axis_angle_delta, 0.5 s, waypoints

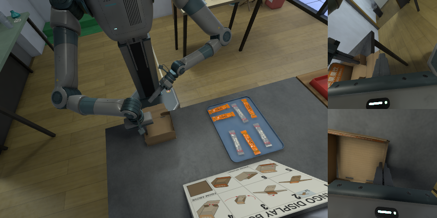R 579 -70 14, 1 0 -100, 1 -100 0, 2. L 380 3 25, 32 -82 -47, -82 1 -57, 0. Base. Camera 929 30 763, -53 4 -85, 25 96 -11

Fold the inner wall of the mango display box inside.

right position: -0.1 0.0 -0.5; rotation: 0.28 0.91 0.30 0.2; gripper: 0.0
left position: -0.8 0.5 -4.7; rotation: -0.03 -1.00 -0.04 5.3; gripper: 0.0
base: -0.1 -0.1 0.1
